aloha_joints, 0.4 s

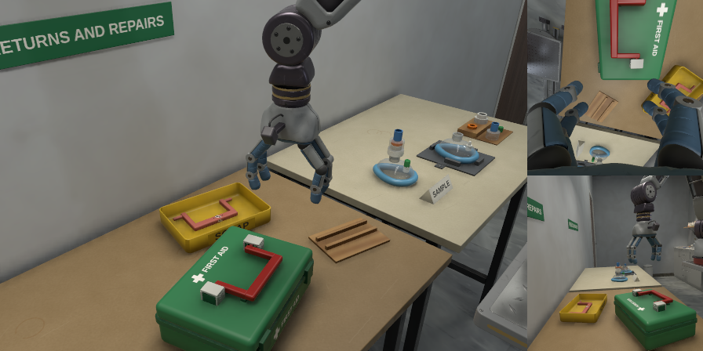R joints -29 23 114 0 43 9, 680 237 226, 0 0 -100, 94 33 0, 92, tips 18 -54 146, 18 54 147, -18 52 147, -18 -51 147. Torso joints 472. Camera 234 759 627, 61 -63 -49, -72 -70 0
[-0.502, 0.408, 1.981, 0.004, 0.756, 0.163, 0.73, 0.018, -0.054, 0.146, 0.018, 0.054, 0.147, -0.018, 0.052, 0.147, -0.018, -0.051, 0.147, 0.472]

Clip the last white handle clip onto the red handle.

[-0.502, 0.400, 1.985, 0.004, 0.765, 0.164, 0.72, 0.018, -0.054, 0.146, 0.018, 0.053, 0.147, -0.018, 0.053, 0.146, -0.018, -0.053, 0.147, 0.472]
